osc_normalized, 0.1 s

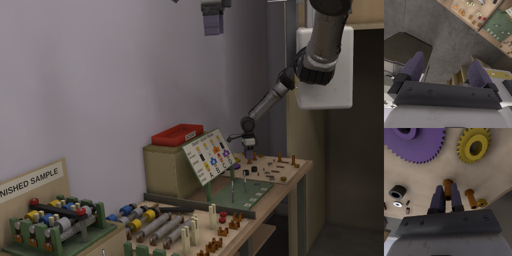R 311 -569 44, 0 0 -100, 26 -96 0, 15. L 327 461 729, 0 0 -100, 0 -100 0, 94. Base. Camera 173 1678 756, 18 -95 -23, -98 -17 -7

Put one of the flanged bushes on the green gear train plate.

[-0.001, 0.083, 0.059, 0.000, 0.000, 0.000, 1.00, 0.000, 0.000, 0.000, 0.000, 0.000, 0.000, -1.00, 0.000, 0.000, 0.000]
